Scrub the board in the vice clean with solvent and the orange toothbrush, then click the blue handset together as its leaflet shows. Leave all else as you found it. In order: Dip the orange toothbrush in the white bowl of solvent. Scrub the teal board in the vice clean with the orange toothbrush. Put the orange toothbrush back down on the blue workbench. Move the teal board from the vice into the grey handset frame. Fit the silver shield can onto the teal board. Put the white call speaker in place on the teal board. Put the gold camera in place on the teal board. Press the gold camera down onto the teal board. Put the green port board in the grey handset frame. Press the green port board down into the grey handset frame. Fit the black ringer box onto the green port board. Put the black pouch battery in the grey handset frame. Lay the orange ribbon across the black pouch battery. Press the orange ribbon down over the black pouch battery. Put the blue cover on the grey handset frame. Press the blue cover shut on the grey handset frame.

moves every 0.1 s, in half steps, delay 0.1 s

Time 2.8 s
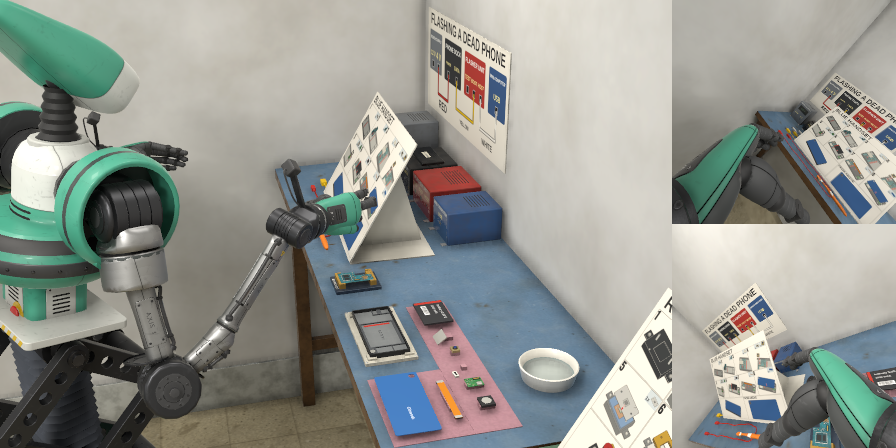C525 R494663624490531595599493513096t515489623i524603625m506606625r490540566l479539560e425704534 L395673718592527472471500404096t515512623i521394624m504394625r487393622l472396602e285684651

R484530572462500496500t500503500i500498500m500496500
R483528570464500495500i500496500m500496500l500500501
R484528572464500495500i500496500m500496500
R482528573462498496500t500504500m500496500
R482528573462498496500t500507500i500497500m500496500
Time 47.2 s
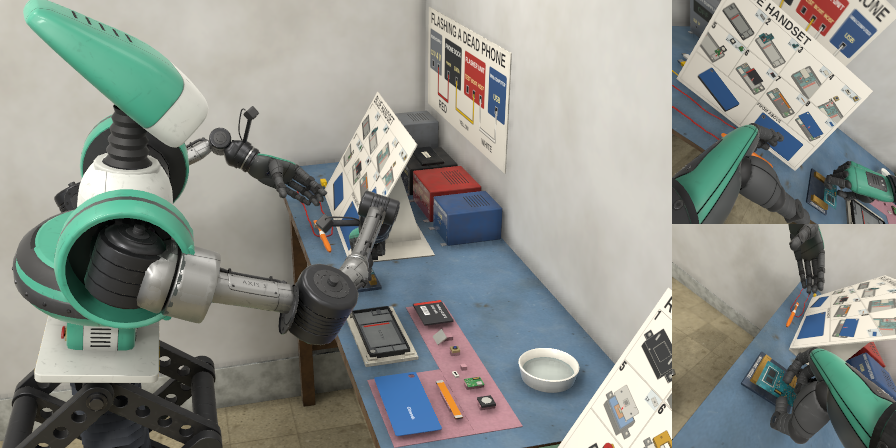C525 R506706624502600501480499598011t517529606i518564608m507545567r490541559l479541554e488662521 L475678674552543426431470434096t515512623i521394624m504394625r487393622l472396602e358674657

R521498402507500490500
R520500400507500490500
R520502403504500489500
R518508411504500492500
R511518442504498495500
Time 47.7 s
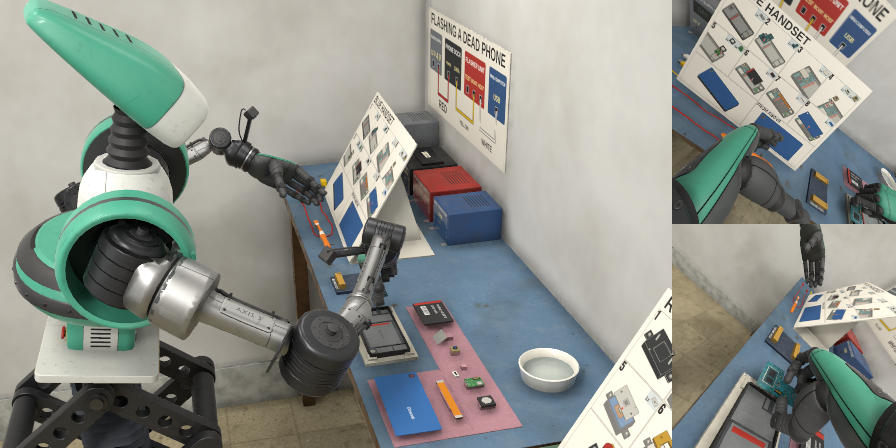C525 R512706599512599507481495598011t517529606i518564608m507545567r490541559l479541554e487666494 L475678674552543426431470434096t515512623i521394624m504394625r487393622l472396602e358674657

R506528475
R502522496
hold
hold
hold
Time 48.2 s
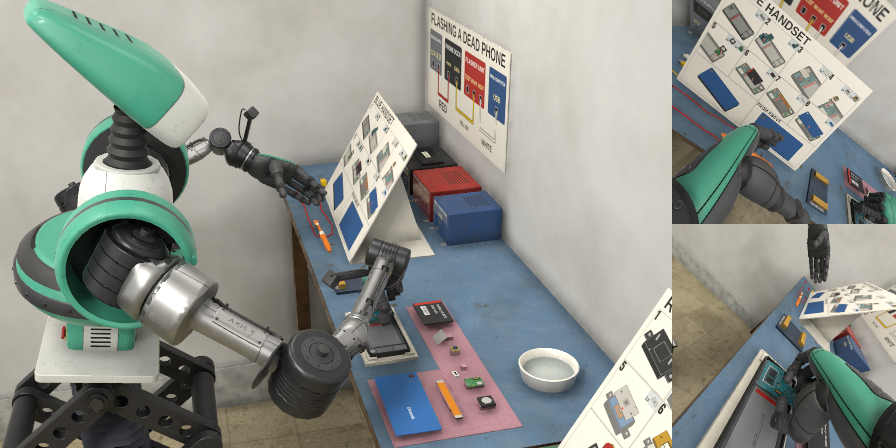C525 R514710592514599509480494598011t517529606i518564608m507545567r490541559l479541554e485668487 L475678674552543426431470434096t515512623i521394624m504394625r487393622l472396602e358674657

hold
R497500500502502499500
R496500501504502499500
R496500501
R497500502
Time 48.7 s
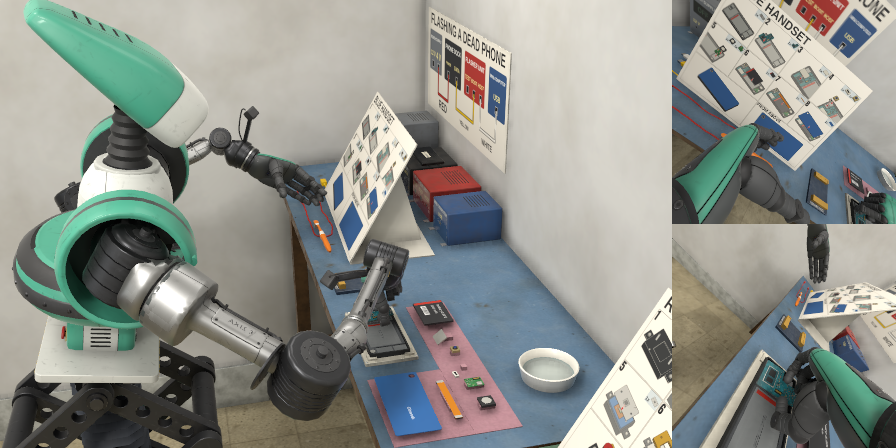C525 R513710592514598510480493598011t517529606i518564608m507545567r490541559l479541554e484669486 L475678674552543426431470434096t515512623i521394624m504394625r487393622l472396602e358674657

R498502504
hold
R500502500
R499502498
R498500497
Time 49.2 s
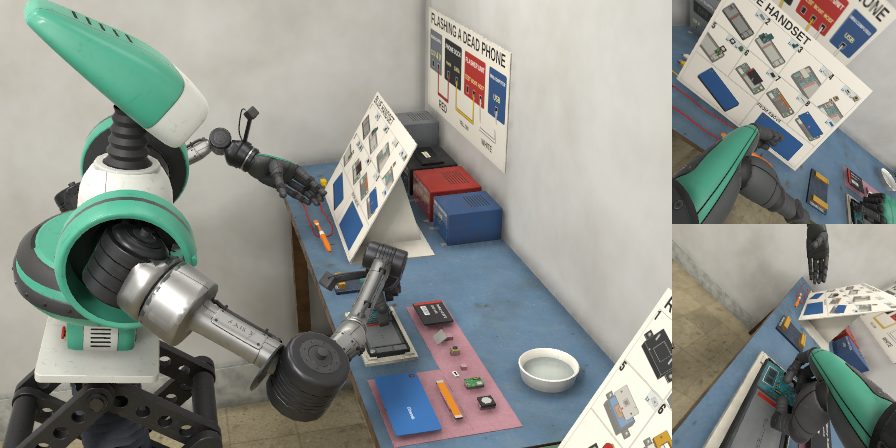C525 R513711592514598511480492598011t517529606i518564608m507545567r490541559l479541554e484669486 L475678674552543426431470434096t515512623i521394624m504394625r487393622l472396602e358674657

R496500495
hold
hold
Rt501501500i500497499
Rt501500500i500499500
